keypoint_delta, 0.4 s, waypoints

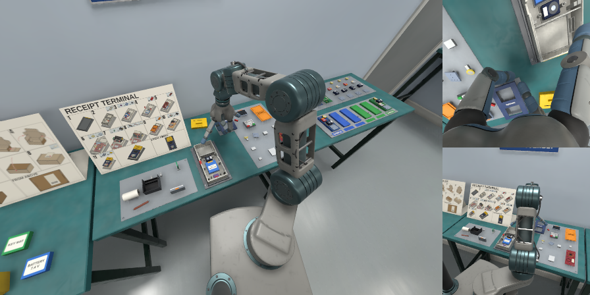R 4 563 521, -1 100 -2, -72 1 69, 13, tips 0 -16 157, 124 0 138, 0 16 158, -124 0 138. Base. Camera 637, 0 81 59, 100 0 0

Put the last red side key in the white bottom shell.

R582506638510500506488500490t500500501i501500500m500500500r499500500 B500500500
